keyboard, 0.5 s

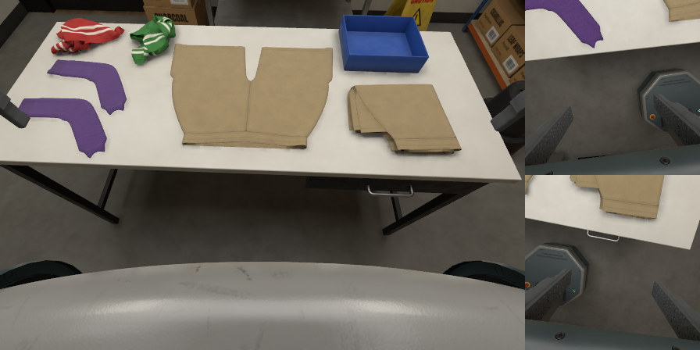R 469 327 267, 0 100 0, 100 0 0, 128. L -481 328 275, 0 100 0, 100 0 0, 128. Base. Head 0 63. Camera 1456, 0 89 45, 100 0 0

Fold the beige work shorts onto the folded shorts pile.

L> d1 B 137 -22 -1.0
